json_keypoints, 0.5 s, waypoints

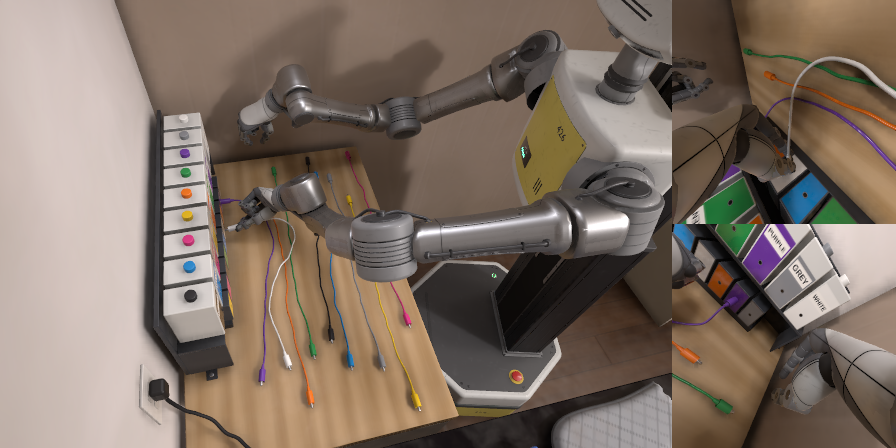R 787 -245 116, 7 -25 -97, 97 26 0, 9, tips 16 33 134, 17 68 135, 7 48 80, -11 43 71. L 797 11 59, 76 40 -52, -25 91 34, 0, tips 17 -39 135, 21 -60 137, 7 -48 67, -11 -47 60. Base. Camera 568 691 966, -2 -61 -79, -100 -3 4
{"right": {"points": [778.8, -215.7, 231.8, 773.2, -249.0, 115.8, 800.9, -241.7, 115.9], "thumb": [15.7, 33.0, 134.2], "index": [16.7, 68.0, 135.4], "middle": [6.8, 47.6, 80.4], "ring": [-10.5, 43.5, 71.0]}, "left": {"points": [705.9, -37.4, 121.4, 794.3, 19.6, 62.8, 799.3, 1.4, 56.0], "thumb": [16.6, -39.5, 135.4], "index": [21.5, -60.3, 137.1], "middle": [7.1, -48.5, 67.4], "ring": [-10.8, -47.0, 60.2]}, "base": [0.0, 0.0, 0.000]}

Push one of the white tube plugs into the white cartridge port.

{"right": {"points": [779.2, -215.8, 231.5, 773.5, -249.1, 115.4, 801.3, -241.7, 115.5], "thumb": [15.2, 32.9, 134.2], "index": [15.9, 68.3, 135.6], "ring": [-10.5, 43.8, 70.7]}, "left": {"points": [710.5, -27.0, 127.9, 803.2, 18.4, 65.9, 805.6, -0.2, 59.1], "thumb": [18.6, -57.4, 129.4], "index": [20.4, -42.0, 130.0], "middle": [7.1, -48.5, 67.3], "ring": [-10.8, -47.0, 60.3]}, "base": [0.1, 0.0, 0.000]}
